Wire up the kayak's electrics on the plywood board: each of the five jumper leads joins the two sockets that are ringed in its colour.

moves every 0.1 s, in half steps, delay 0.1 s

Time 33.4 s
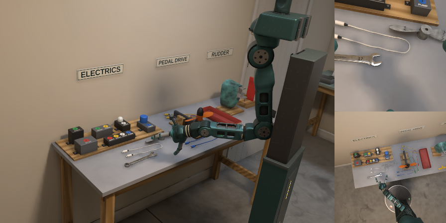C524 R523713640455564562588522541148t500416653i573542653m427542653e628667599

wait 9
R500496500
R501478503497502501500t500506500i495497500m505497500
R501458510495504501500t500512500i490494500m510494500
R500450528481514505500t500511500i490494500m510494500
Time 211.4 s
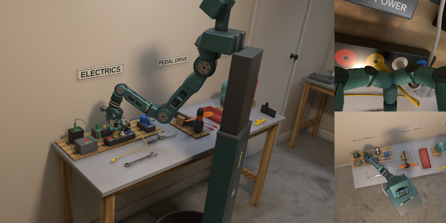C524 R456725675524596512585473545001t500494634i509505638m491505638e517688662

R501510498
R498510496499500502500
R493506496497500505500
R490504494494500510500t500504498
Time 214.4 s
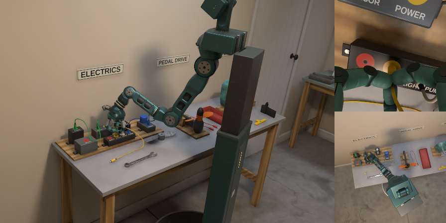C524 R452727672499600500589501546002t500493634i510506636m490506636e527692662

R500514500t500505497i486492490m514492490
R500504500500500500500t500498500i494497495m506497495
R502502501t500489502i504503499m496503499
Rt500486503i508505500m492505500
Ri509505501m491505501
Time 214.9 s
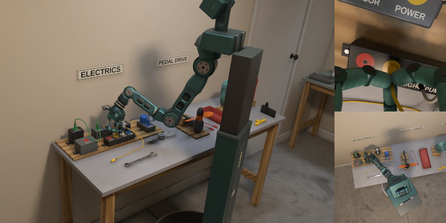C524 R452727672499600501589501546005t500490634i510506636m490506636e527693662

R501496498
R498484499t500499500i502501500m498501500
R498468499
R501448494
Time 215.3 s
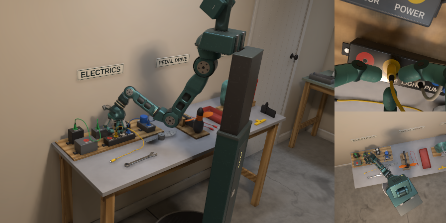C524 R452726672499600500589501546025t500479637i518510636m482510637e527693662

R506438485499498502500
R514444464498486515500
R523462442495472527500
R529492427491464532500
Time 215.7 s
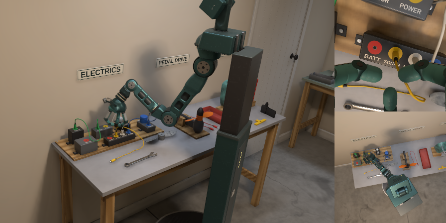C524 R453714668494600500587506550024t500480636i518510636m482510636e526692662

R531516421484462530500
R529532420478466529500
R525540422472470528500
R523550423468478523500
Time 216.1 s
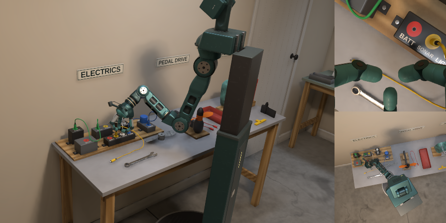C524 R459716651473595485567530568024t500480636i518510636m482510636e542698657

R516556426469484517500
R506556439476490509500
R496550456483494501500
R491540472489496498500
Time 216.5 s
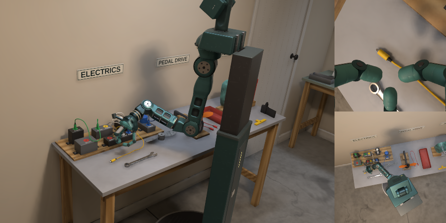C524 R462727635465585462553552568024t500480636i518510636m482510636e554700653

R490528482
R493514491
R499504497
hold
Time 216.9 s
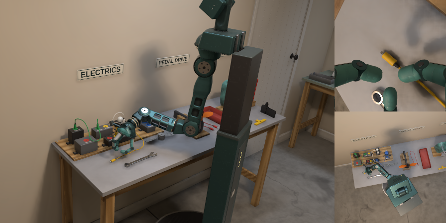C524 R460733630466584457552555566024t500480636i518510636m482510636e554700653

hold
R486520485498500499500
R474540473
R478540478
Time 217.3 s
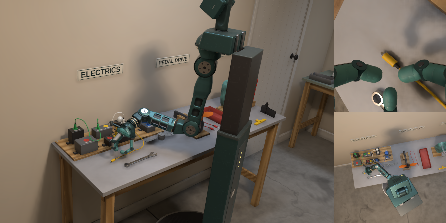C524 R459735629466584457552555566024t500480636i518510636m482510636e553699653

R489530487
R497520493
R500512500500500500500
R499506502
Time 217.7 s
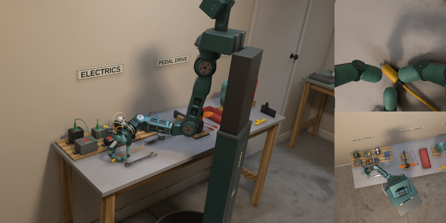C524 R456742626466584457552555566024t500480636i518510636m482510636e550699653

R500504500t500503500i498499500m502499500
R500506500t500506500i496498500m504498500
R500510500i496498500m504498500
R500508500t500504500i496498500m504498500
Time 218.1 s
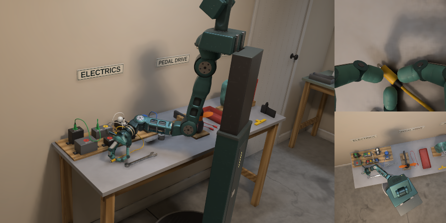C524 R456743626467584457552555566020t500483637i516509636m484509636e550699653

Rt500504500i496498500m504498500
Rt500504500i496498500m504498500
Rt500499500i496498500m499500500
Rt500502498i496498497m504498497
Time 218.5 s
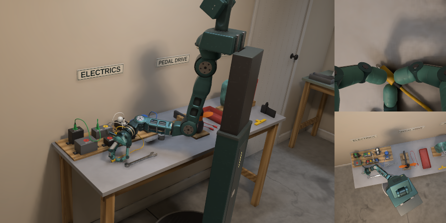C524 R456743626466584457552555566012t500487637i512507637m487508637e550699653

Ri496498496m505497496
Rt500503499m506497497
R500502500i498499499m504498498
R500488500i498499499
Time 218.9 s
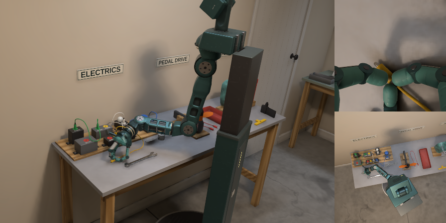C524 R456743626466584457552555565008t500488635i510506635m488507636e550699653

R500474500t500500501
R500470500t500501500i496498498m505497497
R500474500t500503498i495497497
R500476500m505497497
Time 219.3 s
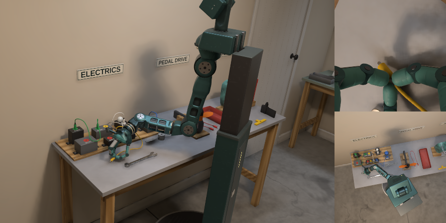C524 R456739626466584457552555566006t500489635i510506635m490506635e550699653

R500478500t500503498i494496496m506496496
R500486500t500503499i493496495m507496495
Rt500502500i492496495m507496495
Rt500502499i492495494m508495494
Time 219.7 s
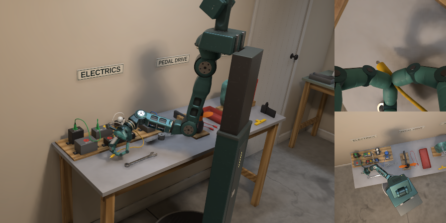C524 R456735626467584457552555566003t500493633i509505635m491505635e550699653

Rt500503499i491495494m509495494
R499494502t500503499i490494493m510494493
R499474502503496507500t500504499i489494492m511494492
R498448508506494513500
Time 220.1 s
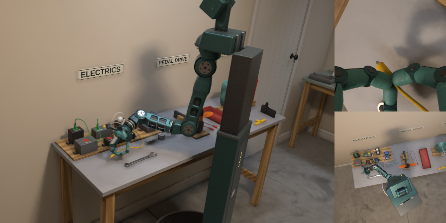C524 R456734626466584457552555566002t500494633i509505636m491505636e550699653

R495430525515492518500t500503499i490494493m510494493
R488420544523492520500i491495493m509495493
R480430565528494516500t500502499i491495494m508495494
R476444579531496511500i492495494
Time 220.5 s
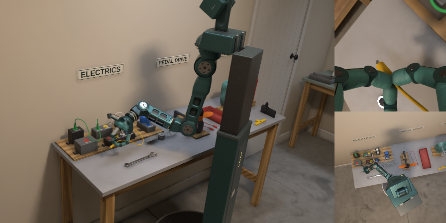C524 R455721631458583464541553574001t500494633i509505637m491505637e549699654

R472454586536496505500
R471460588539494497500t500502500m508496495
R470466589538494490500t500501500i493496495
R469470591538494483500
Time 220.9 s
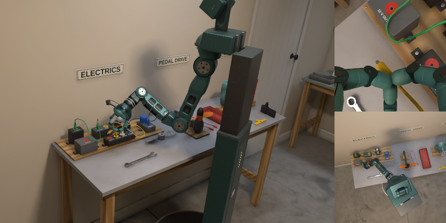C524 R449710650455588484536534587001t500494634i509505637m491505637e537696658

R469474591534496474500
R469476591530500469500
R468480593526508469500
R467486594520512466500
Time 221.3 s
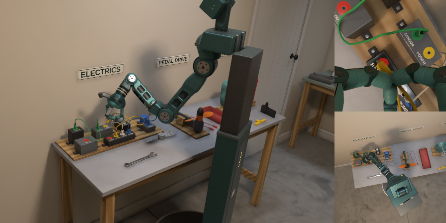C524 R443705670471596506537505593001t500494634i509505637m491505637e518687666

R468498590514514462500
R470512582510512459500
R479530559508508467500
R488544537505504480500
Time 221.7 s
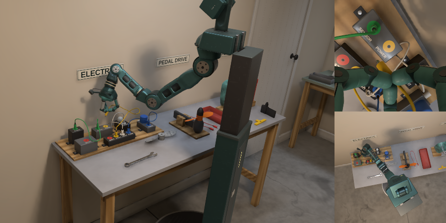C524 R437704690500598519543483589001t500494634i509505637m491505637e501672674

R495546516503502490500
R500536504
R500520500500500500500
R500508500500500500500
